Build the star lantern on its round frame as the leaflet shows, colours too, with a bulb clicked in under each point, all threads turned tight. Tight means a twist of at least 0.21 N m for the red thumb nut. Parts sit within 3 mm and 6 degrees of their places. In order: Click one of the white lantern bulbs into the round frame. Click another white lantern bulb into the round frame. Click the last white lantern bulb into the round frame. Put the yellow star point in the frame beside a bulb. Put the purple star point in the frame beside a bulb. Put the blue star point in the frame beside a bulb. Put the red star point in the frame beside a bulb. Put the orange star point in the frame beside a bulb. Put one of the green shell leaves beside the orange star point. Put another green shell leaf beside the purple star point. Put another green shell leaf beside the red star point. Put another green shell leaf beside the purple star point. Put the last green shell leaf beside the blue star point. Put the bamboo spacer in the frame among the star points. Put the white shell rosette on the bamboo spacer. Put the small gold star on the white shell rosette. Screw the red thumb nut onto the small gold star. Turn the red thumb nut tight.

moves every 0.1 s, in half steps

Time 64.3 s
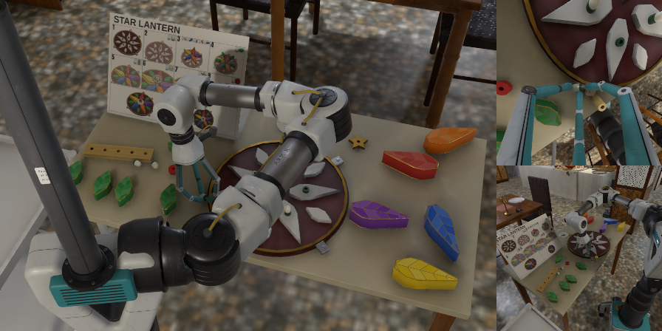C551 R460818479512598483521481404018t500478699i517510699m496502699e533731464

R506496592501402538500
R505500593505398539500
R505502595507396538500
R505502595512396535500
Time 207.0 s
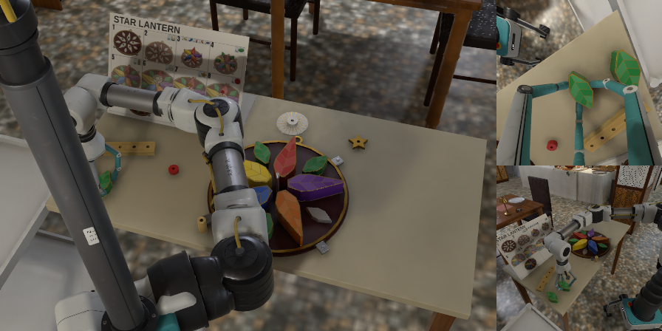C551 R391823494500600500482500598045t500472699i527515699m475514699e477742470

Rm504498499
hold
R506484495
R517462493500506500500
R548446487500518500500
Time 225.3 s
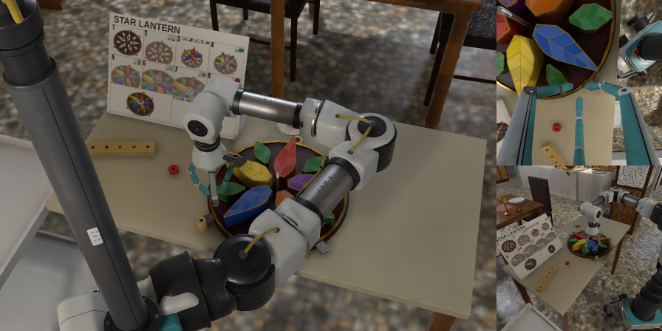C551 R469810474499600501420500439029t500479700i518511699m483510700e554735447

R441508405498472499500t500501500i499500500m499500500
R457506429498480499500m495503501
R472504454498488499500
R487500475
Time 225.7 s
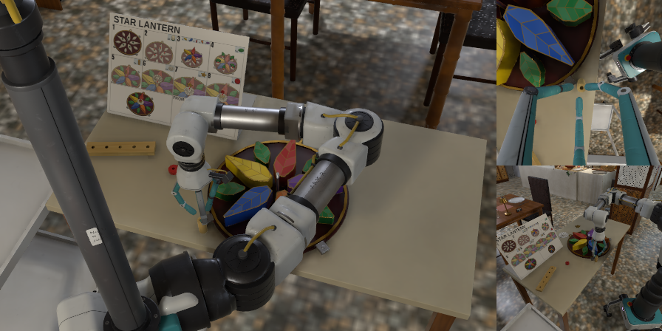C551 R461812461500600501429500429027t500480699i517510699m483510699e549735452

Ri501500500
hold
hold
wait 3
R499512498
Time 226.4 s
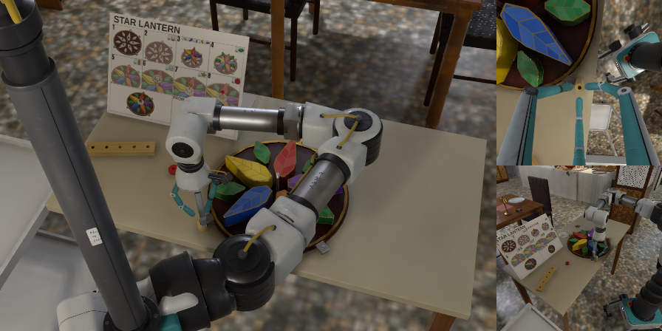C551 R460812460500600500430500429028t500480699i518510699m482510699e548736452

R497526497
R497534495
R499530498
R499518498
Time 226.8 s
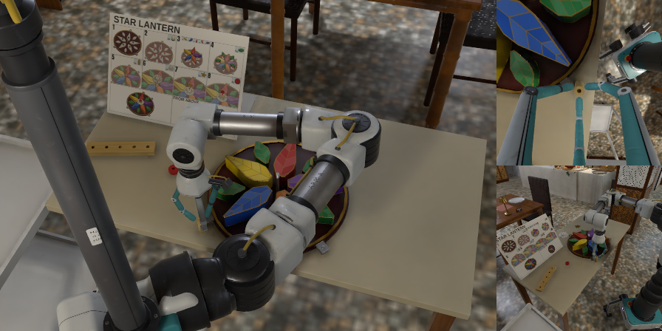C551 R460817459500600500430500429028t500480699i518510699m482510699e548737452

R499508498
hold
Rt500503500i498499500m501499500
Rt500505500i496498500m503498500
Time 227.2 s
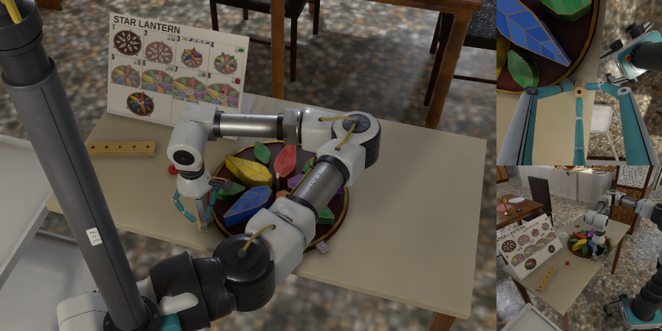C551 R460818459500600500430500429025t500482699i516510699m483510699e548738452

Rt500505500i496498500
Rt500505500i496498500m503498500
Rt500505500i496498500m503498500
Rt500501500i499499500m500500501
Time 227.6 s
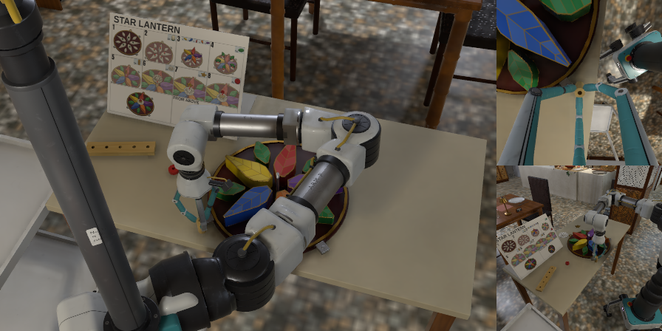C551 R460818459500600500430500429018t500486700i513508700m485509699e548738452

Rt500504498i494496498m505497498
Ri494496497m507496497
Rt500505498i493496497m508495497
Rt500505499i493497498m507496498
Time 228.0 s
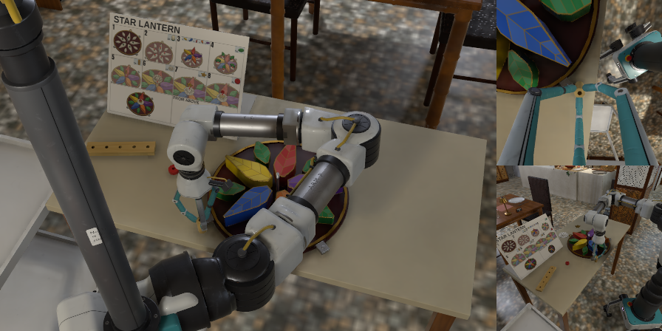C551 R460818459500600500430500429017t500487699i512507699m486508699e548738452

hold
hold
R499470498
R500444500e508474494
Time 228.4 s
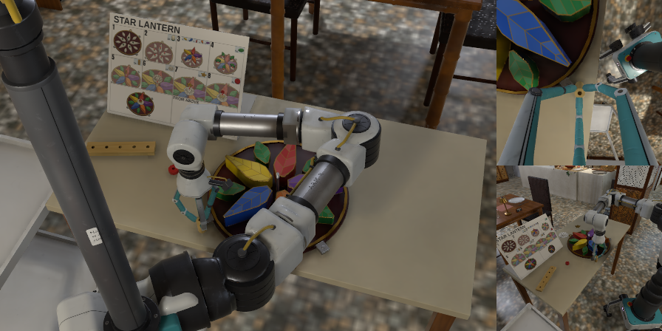C551 R460817459500600500430500429017t500487699i512507699m485508699e548738452

R506416502500498500500
R519408508500496500500
R555416527500488500500
R592428549498482501500
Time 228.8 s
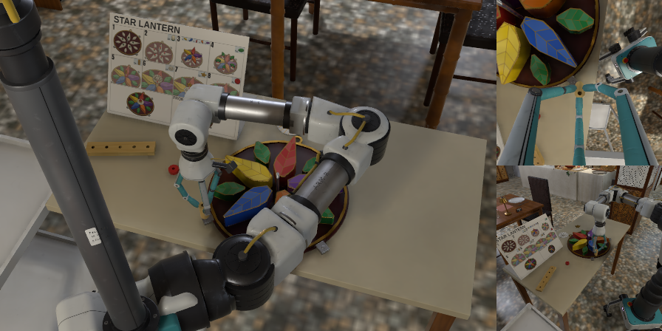C551 R463804461500600500431500427017t500487699i512507699m485508699e551732450

R623442564498476501500
R639450571498472501500
R643454574500470500500
R644456577500470500500
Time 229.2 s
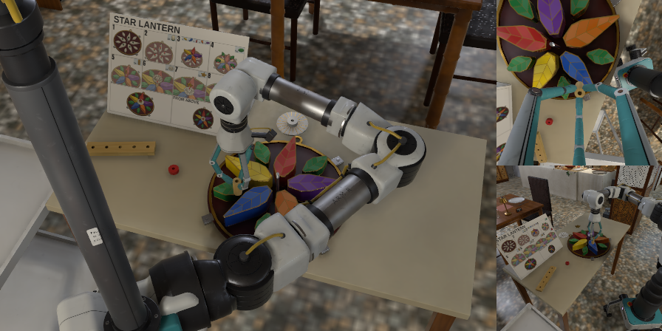C551 R488794474499600499445498417017t500487699i512507699m485508699e565732436

R639458573500470500500
R630464568500474500500
R596484550500480500500i493498498
R560506531501488498500
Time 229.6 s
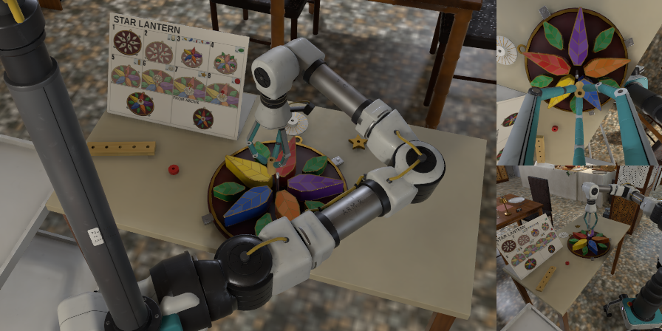C551 R506790484498600498456497410017t500487699i512508699m485508699e572732426

R528514512
hold
R501500498502498499500
hold
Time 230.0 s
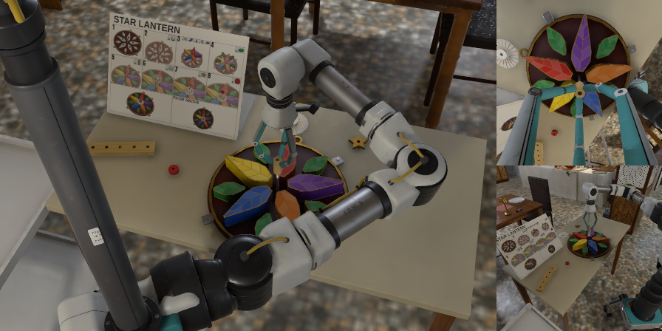C551 R510792486499600498458498409017t500487699i512508699m485509699e573733425

hold
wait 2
R499502498
R501508498501500502500
R501512498
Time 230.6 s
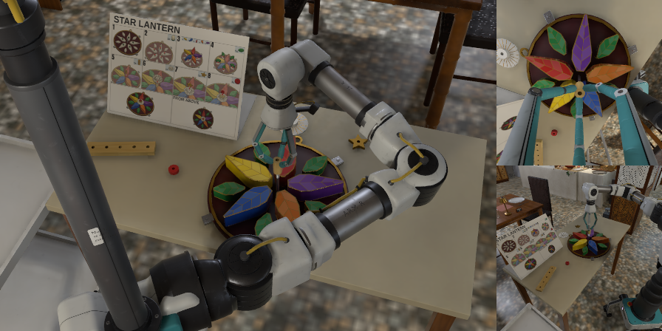C551 R510792486499600499459498409017t500487699i512508699m485509699e573733425

R501512498
R499512498
R499512498
Rt500503499i494497498m508497497
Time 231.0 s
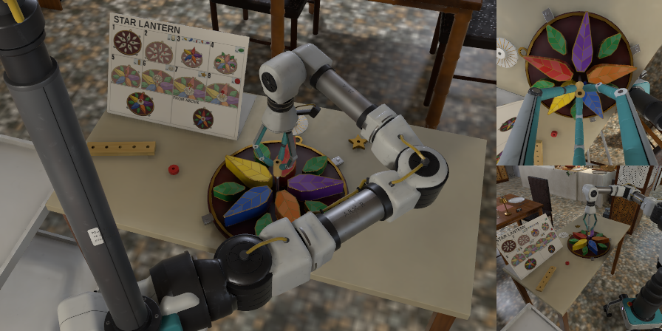C551 R510795486498600499459498409017t500487699i512508699m485509699e573733424

hold
hold
hold
R499522498
